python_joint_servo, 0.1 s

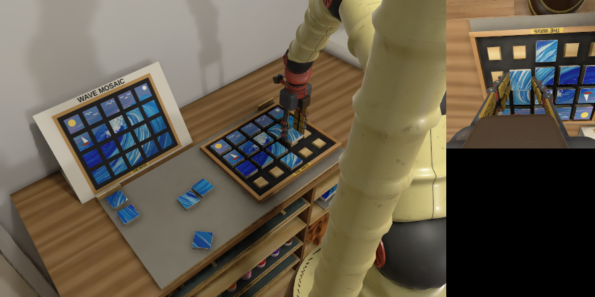R joints 13 37 30 76 -1 37 149, 662 -147 79, 1 -1 -100, -32 95 -1, 50. Torso joints 263. Base. Camera -160 341 940, 68 -20 -70, -33 -94 -5
arm.servo_j([0.226, 0.642, 0.526, 1.321, -0.013, 0.639, 2.597])
arm.gripper.move(0.050)
torso.move(0.263)
base.move(0.000, 0.000, 0.000)

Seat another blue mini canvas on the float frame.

arm.servo_j([0.226, 0.650, 0.526, 1.315, -0.013, 0.636, 2.597])
arm.gripper.move(0.046)
